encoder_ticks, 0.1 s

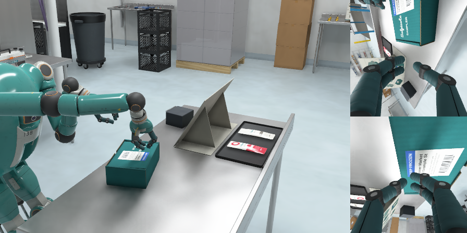R joints 110 22 -68 16 106 -85 -166, 686 -52 137, 3 38 -92, -100 -4 -5, 5, tips 0 -11 145, 12 11 147, -12 11 147. L joints 51 -10 -17 131 -33 -116 4, 492 88 179, 77 9 -63, -64 10 -77, 16, tips 0 17 145, 12 -16 147, -12 -16 146. Torso joints 437. Base. Camera 1084 -1325 797, -20 91 -37, 98 22 1
3294,2302,1279,2234,3249,1082,156,5,0,-11,145,12,11,147,-12,11,147,2629,1935,1856,3544,1674,729,2092,16,0,17,145,12,-16,147,-12,-16,146,437,0,0,2048

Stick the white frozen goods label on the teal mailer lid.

3294,2304,1279,2238,3249,1082,158,5,0,-12,146,12,10,147,-12,11,147,2629,1936,1856,3545,1674,728,2092,16,0,17,145,12,-15,147,-12,-15,146,437,0,0,2048
